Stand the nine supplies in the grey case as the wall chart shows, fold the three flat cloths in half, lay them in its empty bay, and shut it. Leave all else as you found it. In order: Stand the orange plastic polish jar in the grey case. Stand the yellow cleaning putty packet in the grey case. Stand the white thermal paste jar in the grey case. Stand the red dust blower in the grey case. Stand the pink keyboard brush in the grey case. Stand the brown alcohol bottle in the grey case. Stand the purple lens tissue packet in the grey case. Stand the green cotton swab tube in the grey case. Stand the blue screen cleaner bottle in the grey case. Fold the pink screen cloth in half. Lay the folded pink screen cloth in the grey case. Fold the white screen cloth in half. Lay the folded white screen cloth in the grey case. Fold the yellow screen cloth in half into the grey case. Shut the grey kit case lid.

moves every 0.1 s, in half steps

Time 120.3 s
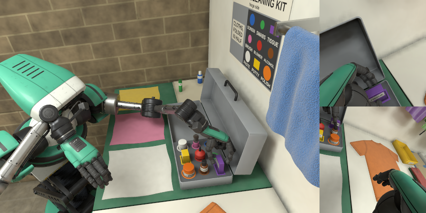C534 R435636370500600500581500442096t515488623i521606624m504606625r487607622l472604602e365628328 L539658392502595470400501496034t514478625i523429625m506428625r490460564l478460557e477650474

Lr500500502
Lr500500502l501500501
Ll501500501
hold
L500494500l500501501
L500480500
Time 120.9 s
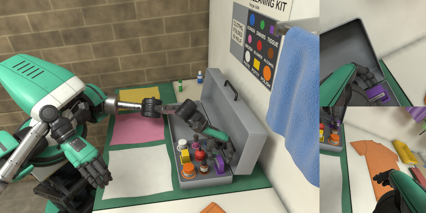C534 R435636370500600500581500442096t515488623i521606624m504606625r487607622l472604602e365628328 L539657391502595470400501496034t515478625i523429625m506428625r490460566l478461559e477650474

L498464501
L498448505
L494444517502500499500
L486454542504496500500
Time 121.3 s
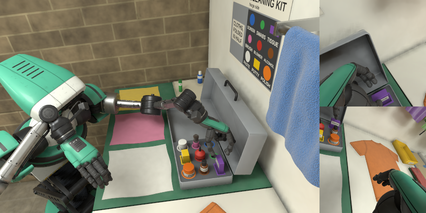C534 R435636369500600500581500442096t515488623i521606624m504606625r487607622l472604602e365628328 L538647394502595470400501496034t515478625i523429625m506428625r490460566l478461560e477645472

L480470568504494500500
L476484587505492502500
L474494596507492502500
L473498599507492502500e501510579
